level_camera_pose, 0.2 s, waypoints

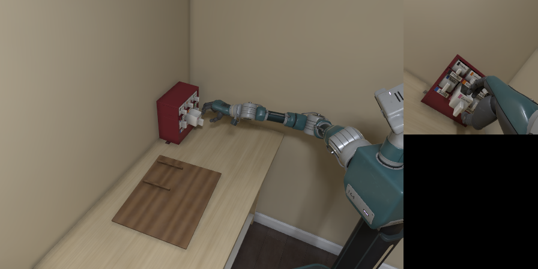R 53 893 1245, -55 78 28, -70 -62 36, 40, tips 15 19 124, 24 74 125, 6 75 125, -10 40 66, -21 39 59. Base. Camera 1050, 2 63 78, 100 -2 0
R513723561445578528430438536040t500500500i500500500m500500500r500500500l500500500 B500500500

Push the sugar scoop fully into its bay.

R516732560438572532436430533040t500501500i500498500m500500501r500501499l501501499
